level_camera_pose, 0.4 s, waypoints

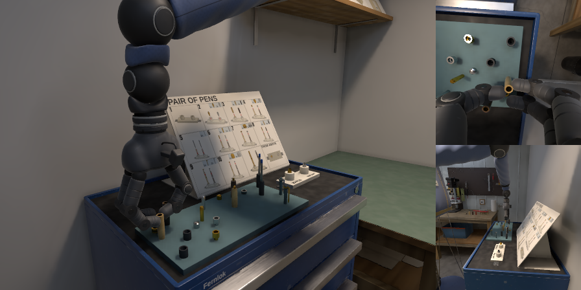R -122 263 486, 0 100 1, -75 0 -66, 3, tips 0 -15 158, 15 14 160, -15 8 158. Base. Camera 312, -1 23 97, 100 2 0
R470566371500600501425500434003t500500500i500500500m500500500 B500500500

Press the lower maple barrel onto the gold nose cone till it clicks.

R471561373500600501425500434000t500503498i500494498m500499500
